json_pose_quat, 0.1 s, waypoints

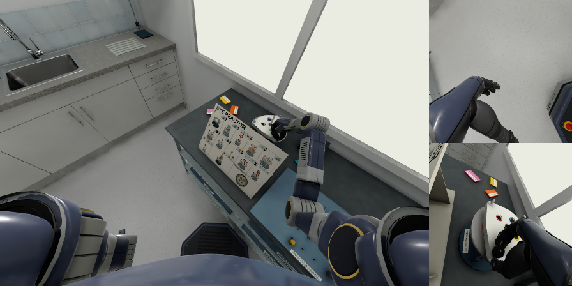R 569 -293 981, 0 -1 -100, 98 21 0, 26, tips 15 26 124, 24 67 125, 6 68 125, -10 41 62, -21 40 55. L 29 467 594, -38 -44 -81, -38 -72 57, 96, tips 15 12 123, 21 -106 124, 4 -106 125, -13 -107 122, -28 -104 102. Base. Camera 104 3 1571, 57 2 -82, 4 -100 0
{"right": {"position": [0.569, -0.293, 0.981], "rotation": [0.002, 0.627, 0.779, -0.004], "gripper": 0.026, "thumb": [0.015, 0.026, 0.124], "index": [0.024, 0.067, 0.125], "middle": [0.006, 0.068, 0.125], "ring": [-0.010, 0.041, 0.062], "little": [-0.021, 0.040, 0.055]}, "left": {"position": [0.029, 0.467, 0.594], "rotation": [0.276, 0.919, -0.248, -0.134], "gripper": 0.096, "thumb": [0.015, 0.012, 0.123], "index": [0.021, -0.106, 0.124], "middle": [0.004, -0.106, 0.125], "ring": [-0.013, -0.107, 0.122], "little": [-0.028, -0.104, 0.102]}, "base": [0.000, 0.000, 0.000]}

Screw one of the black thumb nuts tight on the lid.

{"right": {"position": [0.571, -0.294, 0.981], "rotation": [0.000, 0.329, 0.944, -0.001], "index": [0.024, 0.068, 0.125], "middle": [0.006, 0.067, 0.125], "ring": [-0.010, 0.041, 0.065], "little": [-0.021, 0.040, 0.058]}, "left": {"position": [0.029, 0.468, 0.594], "rotation": [0.279, 0.919, -0.245, -0.135]}}
